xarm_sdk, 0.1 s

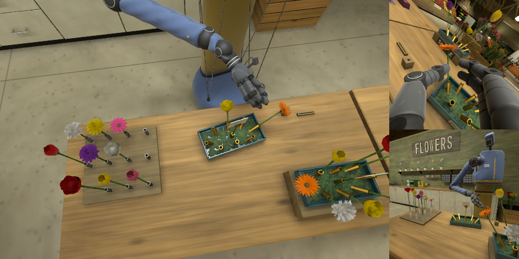R 573 -170 953, 91 32 -26, 41 -76 50, 17, tips 0 -21 177, 15 19 178, -15 19 178. Base. Camera 869 -558 1711, -33 11 -94, 33 95 -1
arm.set_servo_cartesian([573.2, -170.2, 952.7, 117.5, -55.5, 86.2])
arm.set_gripper_position(96)
arm.move_thumb(0.0, -20.7, 176.9)
arm.move_index(15.2, 19.1, 178.4)
arm.move_middle(-15.2, 19.1, 178.4)
base.move(0.0, 0.0, 0.0)

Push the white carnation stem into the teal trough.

arm.set_servo_cartesian([556.8, -176.7, 994.5, 117.1, -55.6, 86.4])
arm.set_gripper_position(99)
arm.move_thumb(0.0, -20.8, 176.9)
arm.move_index(15.2, 19.5, 178.4)
arm.move_middle(-15.2, 19.5, 178.4)
base.move(0.0, -0.1, 0.0)
